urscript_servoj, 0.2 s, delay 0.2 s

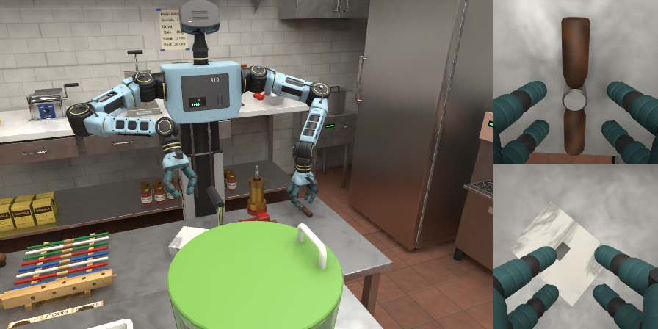R joints 60 61 -78 129 -136 73 -27, 466 -176 206, 50 8 -86, 15 -99 0, 29, tips 18 -23 131, 19 23 131, -19 23 131, -19 -23 131. L joints 62 66 -98 104 -111 61 -42, 395 310 46, -1 0 -100, 5 -100 0, 47, tips 19 32 131, 19 -31 131, -19 -31 131, -19 31 131. Torso joints 773. Base. Camera 1517 -309 733, -87 30 -38, 33 94 -1
servoj([1.0550, 1.0622, -1.3619, 2.2476, -2.3819, 1.2666, -0.4695]) # right
rq_move(188) # right
set_thumb([0.018, -0.023, 0.131]) # right
set_index([0.019, 0.023, 0.131]) # right
set_middle([-0.019, 0.023, 0.131]) # right
set_ring([-0.019, -0.023, 0.131]) # right
servoj([1.0862, 1.1480, -1.7140, 1.8165, -1.9415, 1.0695, -0.7390]) # left
rq_move(149) # left
set_thumb([0.019, 0.032, 0.131]) # left
set_index([0.019, -0.031, 0.131]) # left
set_middle([-0.019, -0.031, 0.131]) # left
set_ring([-0.019, 0.031, 0.131]) # left
set_torso([0.773])
set_base([0.000, 0.000, 0.0000])

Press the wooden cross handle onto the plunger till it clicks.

set_middle([-0.019, 0.022, 0.131]) # right
servoj([1.0349, 1.0980, -1.7291, 1.7377, -1.9697, 1.0044, -0.7411]) # left
rq_move(185) # left
set_thumb([0.019, 0.028, 0.131]) # left
set_index([0.019, -0.027, 0.131]) # left
set_middle([-0.019, -0.027, 0.131]) # left
set_ring([-0.019, 0.028, 0.130]) # left
set_base([0.000, 0.000, -0.0001])
